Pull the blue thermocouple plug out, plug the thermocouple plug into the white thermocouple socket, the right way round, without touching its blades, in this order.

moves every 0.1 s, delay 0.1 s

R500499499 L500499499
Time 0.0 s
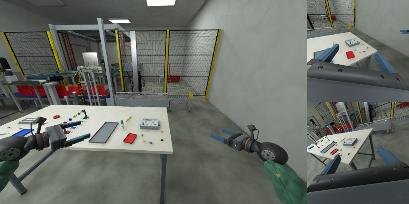C522 R599602376451520585587510548110e641674236 L417581356560519578576516437110e347657230

R493499504499501500500
R483501513498503499500
R472503522496506498500
R463504527494507498500 L500499499
R460504529494508498500
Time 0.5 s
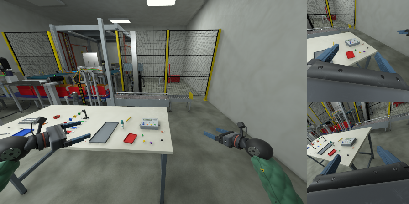C522 R590604384456525586590511543110e639675245 L417581356560519577576516437110e347657230

R460504529494508498500
R460504529493508498500
R460504529493508498500
R460505530493508498500
R461506529492509499500
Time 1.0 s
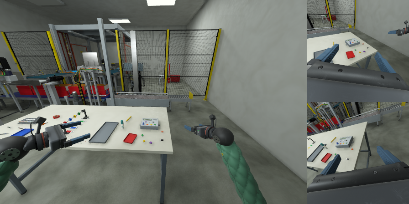C522 R568607400470537588596512527110e625679272 L417581355560519577576516437110e347657229

R466504525493508499500
R475503518495505499500e469500531 L501498499
R481502514497504500500e481497523
R482502513497504500500e508485524
R483502514496504500500e544464531
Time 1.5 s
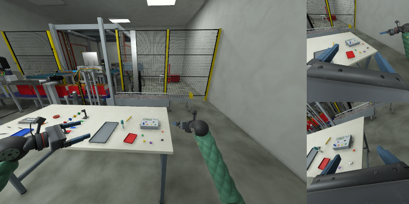C522 R553610411482546587598512514110e609678292 L417581355560519577576515437110e348657229

R480503516495505500500e559448539
R479504517495505500500e550443543
R476505518495505501500e528450543
R470505522493507501500e508455548 L500499498
R465506526492508501500e489460552
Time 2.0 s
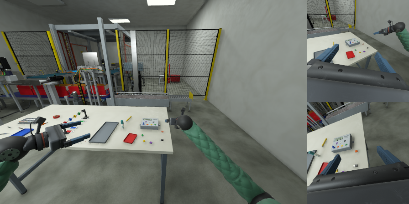C522 R540613421491554584599513502110e630654312 L417581355560519577576516437110e347657229

R462506529492509501500e473469550
R461508529491510502500e461478546
R461508529491510502500e459476544
R461508528491510503500e464467543
R462508529491510503500e467458543 L502497499
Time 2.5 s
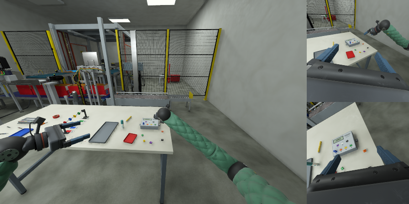C522 R519618437504567575597514482110e617638337 L417581354560519577576515437110e347657228

R463508528491511504500e467456540 L502498499
R463509528490511505500e463455538
R464509527490511505500e461457533
R465509526491511505500e460456530
R469509523492510506500e463458525
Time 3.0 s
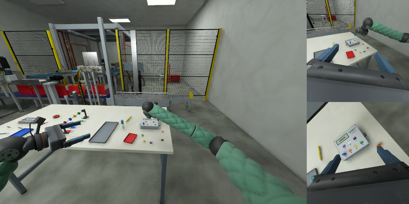C522 R498624452514579560590515459110e599614357 L417581354560519577576515437110e348657228

R472508521493510506500e462467519
R475508519493509506500e457484513
R477508516494508506500
R480507514495508505500
R484506512496507504500
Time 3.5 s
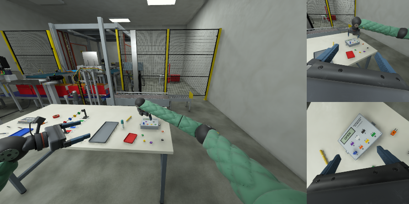C522 R484629463516587546579517441110e580600366 L418581354560519577576515437110e348657228

R487505509497505504500
R491503507498504503500
R494502505498503502500
R497500502
hold
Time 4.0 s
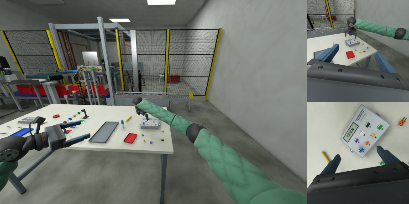C523 R478632468515591540573517434110e568599367 L418581354560519577576516437110e348657228

R501498499
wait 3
R502498499
R503497498
hold
hold
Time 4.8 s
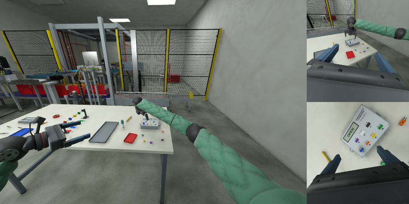C523 R478631468515590540573517434110e568599367 L418581354560519577576516437110e348657228

R501498499
hold
R501499499500502501482
R501502500498508500500
R500506500496515500460
R498510500495521500467
R498513500493526501460e457485501
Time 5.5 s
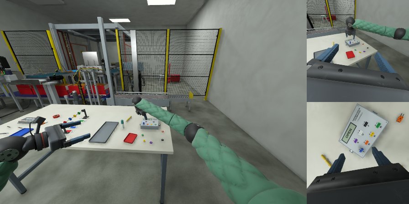C522 R478633468519592535565515425071e563599367 L418581354560519577576516437110e348657228

R499513500493529502467
R501512501493530502500
R502515499493529503500
R502512498494526503500
R503511498496521503500
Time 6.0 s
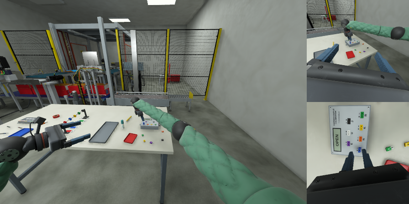C523 R477641469528596509518504402026e544594366 L418581354560519577576515437110e348657228

R503510498498514502500
R503512498
R503512497
R503509497
R502503498500500501474
